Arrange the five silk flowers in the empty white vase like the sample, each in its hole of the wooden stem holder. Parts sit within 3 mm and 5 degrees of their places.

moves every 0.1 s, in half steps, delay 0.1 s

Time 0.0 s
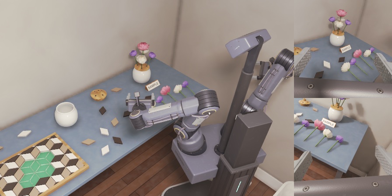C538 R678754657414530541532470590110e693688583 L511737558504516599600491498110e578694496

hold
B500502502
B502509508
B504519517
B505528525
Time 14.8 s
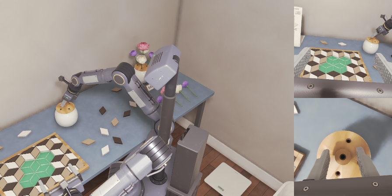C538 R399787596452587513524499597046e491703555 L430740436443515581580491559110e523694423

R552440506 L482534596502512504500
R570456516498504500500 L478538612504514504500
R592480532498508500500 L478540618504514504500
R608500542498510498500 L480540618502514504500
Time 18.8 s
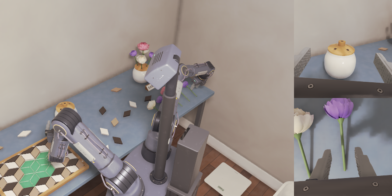C538 R606816684477593529579500561040e564739615 L406779545486500599599500514110e438706468

R500498498
hold
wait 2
R500498496 L500498496
R498498494 L500498494
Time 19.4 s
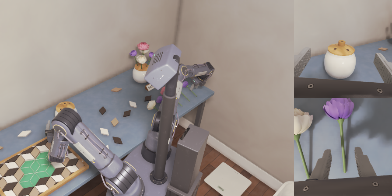C538 R605816684477593529579500561040e564739615 L406778545486500599599500514110e438706468

hold
L502498496
hold
hold
R494506510500500500482
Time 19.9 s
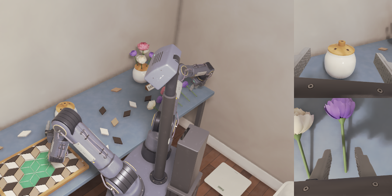C538 R605816684477593529579500561040e564738615 L406778545486500599599500514110e438706468

R484516522
R480524528500502500500
R478526530502502500500
R484524522
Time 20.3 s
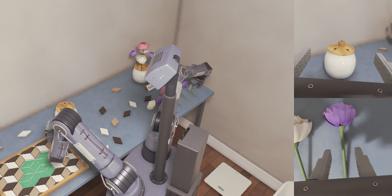C538 R602820689478593529580500560036e563744617 L406778545486500599599500514110e438706468

R490520512
R498510502
R500502498
hold
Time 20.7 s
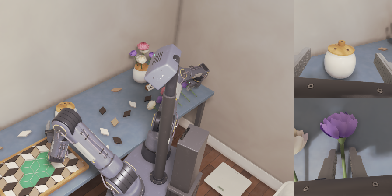C538 R600824691478593530580500560022e563746618 L406778545486500599599500514110e438706468

R500498498500500500478
hold
hold
hold
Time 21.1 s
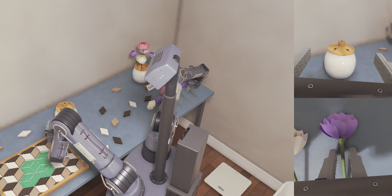C538 R600824692478593530580500560006e563746618 L406778545486500599599500514110e438706468

hold
hold
hold
hold
R500480498e498498502
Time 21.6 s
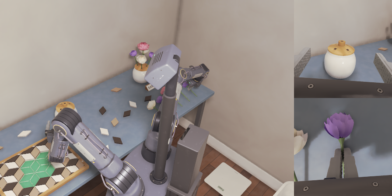C538 R600824691478593530580500560003e563746618 L406778545486500599599500514110e438706468

R500460498500498502500e498492498
R496436496502496506500
R490418494502494508500
R470408488502492512500
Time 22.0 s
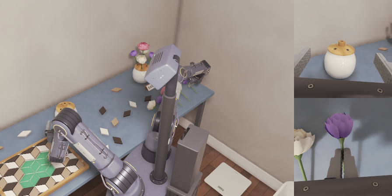C538 R599812691474592530578502562003e563741616 L406778545486500599599500514110e438706468

R450410480502490514500
R420424470504486518500
R398444462504486520500
R384464456502486520500
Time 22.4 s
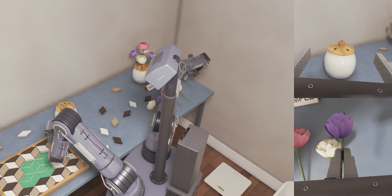C538 R580795685458586529571510570003e556726611 L406778545486500599599500514110e438706468

R384478454502486520500e450442470
R378482454502484520500
R378480454502484520500
R380480454502486520500
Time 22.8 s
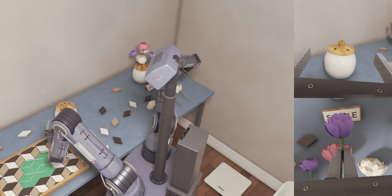C538 R554792675443579525561519577003e547713603 L406778545486500599599500514110e438706468

R382482454504486520500
R382482454504486520500
R382480452502486520500
R380480452502486518500
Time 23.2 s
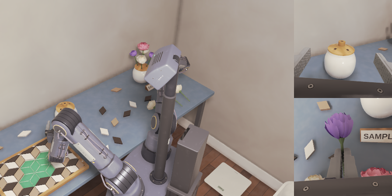C538 R531789666432570521551524583003e543704595 L406778545486500599599500514110e438706468

R382480454504486518500
R380480452504486520500
R380480452504486520500
R382480454504486520500
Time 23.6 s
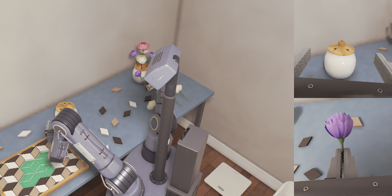C538 R505785656421559515538528588003e542699588 L406778545486500599599500514110e438706468

R386480454502486520500
R382480452502486520500
R384480452504486520500
R386480454504486518500
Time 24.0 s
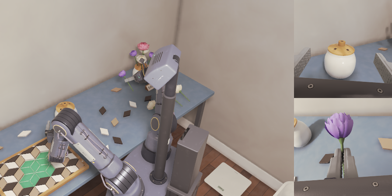C538 R476781645411545506522531592003e539698587 L406778545486500599599500514110e438706468

R384480452504486520500e466506506
R382478452504486520500
R384480452504486520500
R386478454504486520500
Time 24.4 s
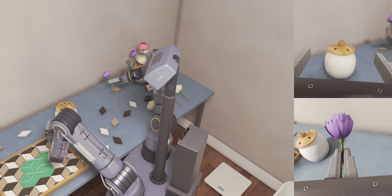C538 R454777637406534499510531595003e532700589 L406778545486500599599500514110e438706468

R386480452504486520500
R386480452502486520500
R386480454502486520500
R386478452504488520500
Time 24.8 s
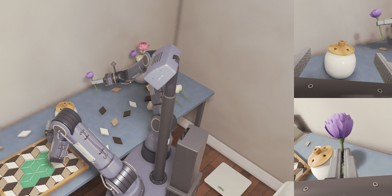C538 R428773627403520489495530595003e522705592 L406778544486500599599500514110e438706468

R390480454504488518500
R398482456504488516500
R406488458502490514500
R424494462502494510500e448530498
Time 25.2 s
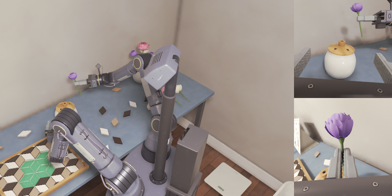C538 R403770616402507480482526595003e510712594 L406778544486500599599500514110e438706468

R440500468502496508500
R446504470
R450508470
R452510468
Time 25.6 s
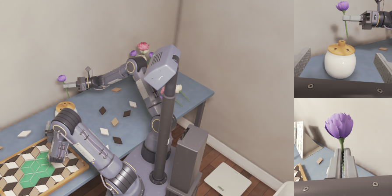C538 R393771611402505479480525595003e502717593 L406778544486500599599500514110e438706468

R452512466
R460510474
R470506480
R486502488
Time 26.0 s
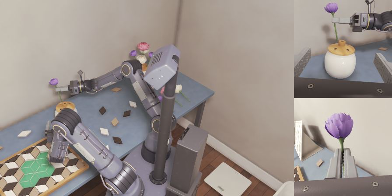C538 R384773605402505479480525595003e496720591 L406778544486500599599500514110e438706468

hold
hold
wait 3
R504498500
hold
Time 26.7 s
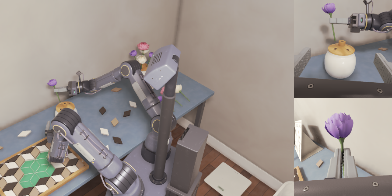C538 R383774604402505479481525595003e496721591 L406778544486500599599500514110e438706468

hold
hold
R504508500
R508516498500500502500
R510522496
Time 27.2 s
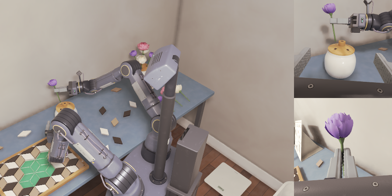C538 R384775605402504479480525595003e496721592 L406778544486500599599500514110e438706468

R510524494
R508526494
R508526492
R508522494
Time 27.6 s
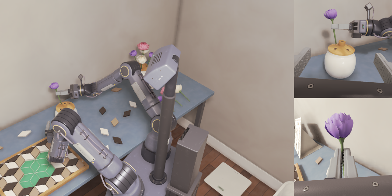C538 R385781604402504479480525595003e495724593 L406778544486500599599500514110e438706468

R508518494
R506512496
Re492502496
hold
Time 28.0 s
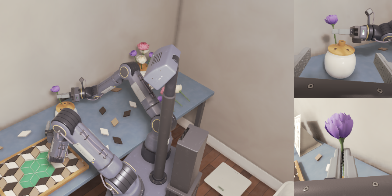C538 R386784603402504479480525595003e494725594 L406778544486500599599500514110e438706468

hold
R502500498500500500517
hold
hold
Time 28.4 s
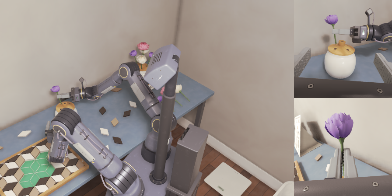C538 R387784603402504479480525595011e494725593 L406778544486500599599500514110e438706468

hold
hold
hold
hold
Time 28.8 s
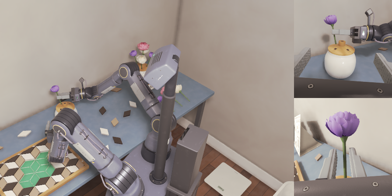C538 R387784603402504479480525595020e494725593 L406778544486500599599500514110e438706468

hold
hold
R518496502
R538494506
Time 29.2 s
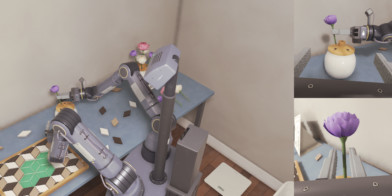C538 R389784603402504479480525595020e494724593 L406778544486500599599500514110e438706468

R560492512
R576490514
R584490516500500498500
R590490518500500496500
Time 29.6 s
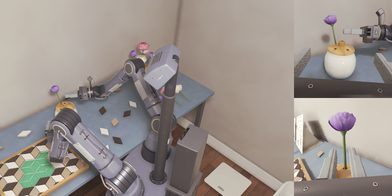C538 R403782606402505479481525595020e504718595 L406778544486500599599500514110e438706468

R594494522500504494500
R600498526498508490500
R610504532498510484500
R618508536498512478500
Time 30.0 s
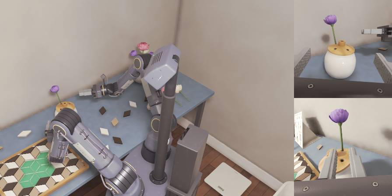C538 R428783614402514485490527596020e517710595 L406778544486500599599500514110e438706468

R622512538496514476500e560458476
R624510540496516476500e558460472
R622510538496516476500e556466472
R624510538498516476500
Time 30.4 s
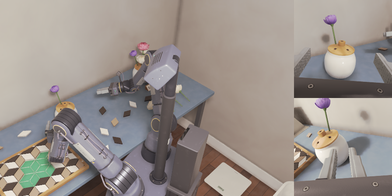C538 R454785622405531496506530595020e530701589 L406778544486500599599500514110e438706468

R624512540498516476500
R626512540496514476500
R626512538496514476500
R624510538498516476500
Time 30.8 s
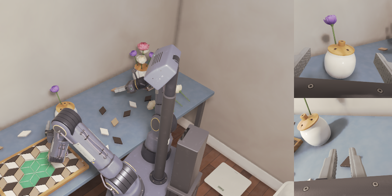C538 R481788631412547506522530593020e540696584 L406778545486500599599500514110e438706468

R626510538498516474500
R626510538496514476500
R626510538496516476500
R626510538496516476500
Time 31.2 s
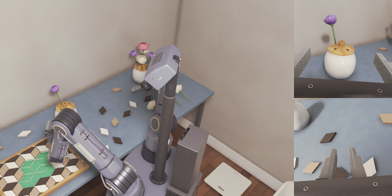C538 R508790640423562515538527588020e546694580 L406778545486500599599500514110e438706468

R624508538498516476500
R628510538498516476500
R628510536496514476500
R628510536496516476500
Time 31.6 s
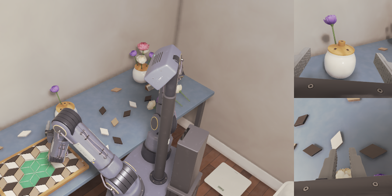C538 R532792647435574520551522583020e547696583 L406778545486500599599500514110e438706468

R626508536498516476500
R626506536498516476500
R630508538498516474500
R628508536496516476500
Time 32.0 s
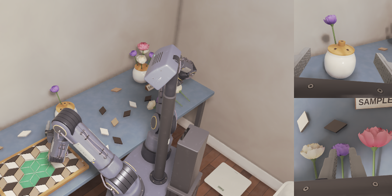C538 R563794657455585526565512575020e548701590 L406778545486500599599500514110e438706468

R628508534496516476500
R626510534498516476520
R604528534500514480500
R576548532500510484500e510558552
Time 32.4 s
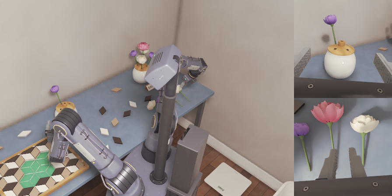C538 R586798664470591527573503568020e551710600 L406778545486500599599500514110e438706468

R540564526500506490500
R510570520500504494500
R496558512
R492540508
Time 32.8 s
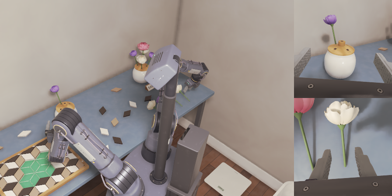C538 R590813669476593528575500566040e552720608 L406778545486500599599500514110e438706468

R496520502
hold
hold
hold
hold
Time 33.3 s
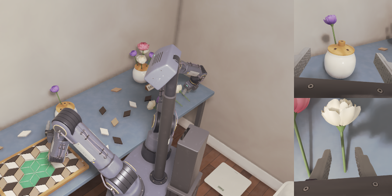C538 R590815669476593528575500566040e552722609 L406778545486500599599500514110e438706468

hold
R498496496
hold
R500498498
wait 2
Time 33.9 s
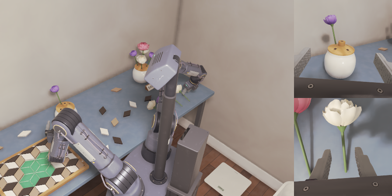C538 R590814669476593528575500566040e552722609 L406778545486500599599500514110e438706468

R494510506500500500482
R486522514
R482530520
R484530518
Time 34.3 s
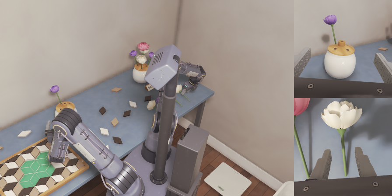C538 R588818672476593528575500566040e551725611 L406778545486500599599500514110e438706468

R488526514
R492520508
R496510502502500502500
hold
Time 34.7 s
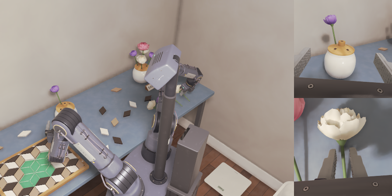C538 R585824675475593528575500566022e551728613 L406778545486500599599500514110e438706468

hold
R500498498500500500478
hold
hold
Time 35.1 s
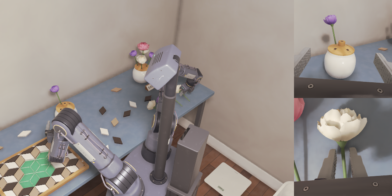C538 R585824675475593528575500566022e551728613 L406778545486500599599500514110e438706468

hold
hold
hold
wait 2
R502480498500498500500
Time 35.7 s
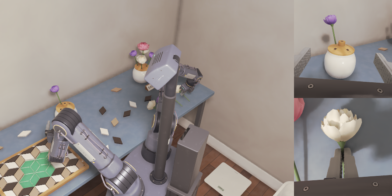C538 R585824675475593528575500566003e551728613 L406778545486500599599500514110e438706468

R500460498502496502500
R496436496504496504500
R490418492504494506500
R472408484506490510500
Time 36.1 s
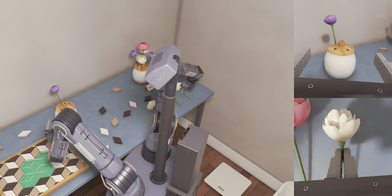C538 R584812674472592529573501568003e551721609 L406778545486500599599500514110e438706468

R450408474508488514500
R424426460510486516500e482432444
R404446450512484516500e480432438
R394466442512484516500
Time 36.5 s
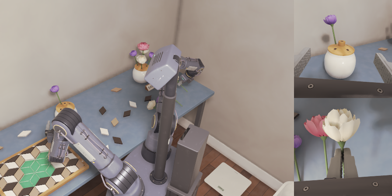C538 R569796667460586532566502575003e548706597 L406778545486500599599500514110e438706468

R388476438510482518500
R388482438510482518500
R386482438510484518500
R386482438512484516500
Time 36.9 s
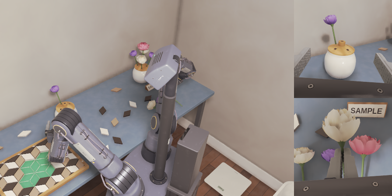C538 R547792655446578533556504583003e549695582 L406778545486500599599500514110e438706468

R388482438512484516500
R390482438510484516500
R392482440510482516500
R390482440512482518500
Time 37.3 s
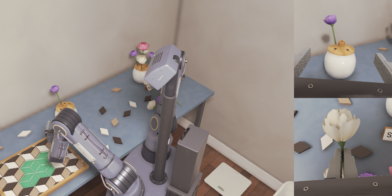C538 R520788640433567531544502590003e553690571 L406778545486500599599500514110e438706468

R388480436512484518500
R388480436510484516500
R388480436510484516500
R390482438512484518500
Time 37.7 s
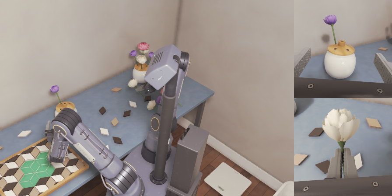C538 R495784627421555528533499594003e555689566 L406778544486500599599500514110e438706468

R388480436512482518500
R392480438512484516500
R390480436512484518500
R392482436512484518500
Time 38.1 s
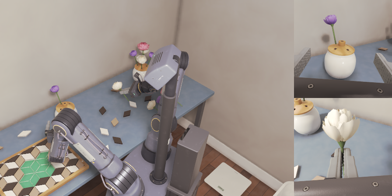C538 R474781615413544523523495597003e551689570 L406778544486500599599500514110e438706468

R392482438510484518500
R392480438510484518500
R390480436512482516500
R392480436512484516500
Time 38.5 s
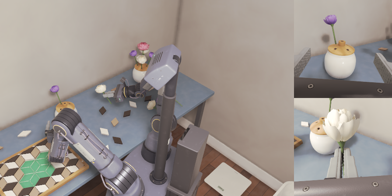C538 R447777600405530513510488599003e539692576 L406778544486500599599500514110e438706468

R390480436512484518500
R392480436512484518500
R396480438512484518500
R398482442510484516500
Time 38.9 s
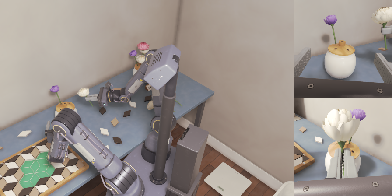C538 R426774588402519505501481598003e522696579 L406778544486500599599500514110e438706468

R404486450508486514500
R420492468506492510500
R432498486504494506500
R440504500502496504500
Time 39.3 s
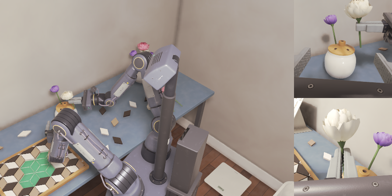C538 R404772578401509496494475597003e508702579 L406778544486500599599500514110e438706468

R444508510
R444512514
R448512516
R456510514
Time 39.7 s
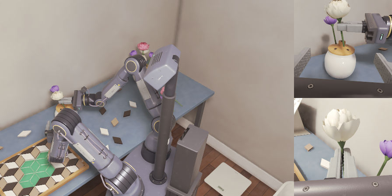C538 R393774580400508495493475597003e499708580 L406778544486500599599500514110e438706468

R468508512
R484502506
hold
hold
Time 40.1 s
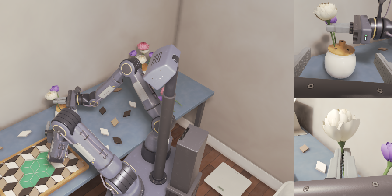C538 R387776582400509496494475597003e496710580 L406778544486500599599500514110e438706468

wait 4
R504500500
hold
hold
hold
